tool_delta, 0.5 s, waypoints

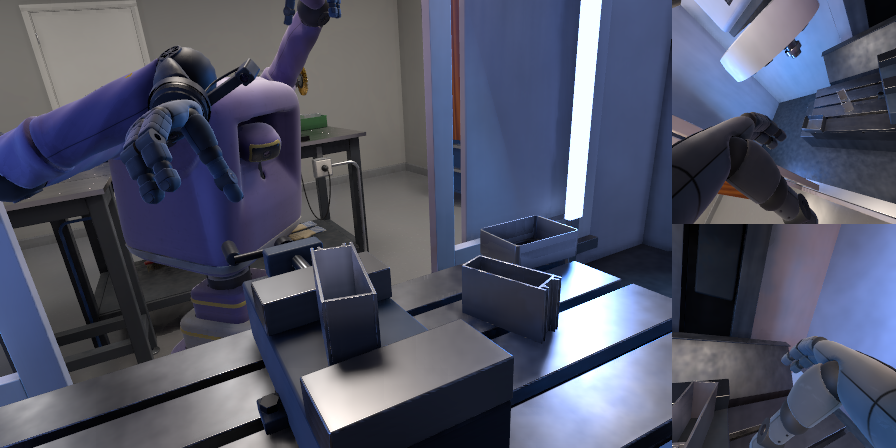R -136 81 376, 37 81 -45, -33 -34 -88, 83, tips 17 -11 104, 26 92 107, 7 92 107. L -36 -124 910, 0 100 0, -93 0 38, 83, tips 17 11 104, 26 -92 107, 7 -92 107. Camera 336, -4 33 94, 99 11 0

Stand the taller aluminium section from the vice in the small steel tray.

R511497501498501498500t500500500 L500500499500500500500
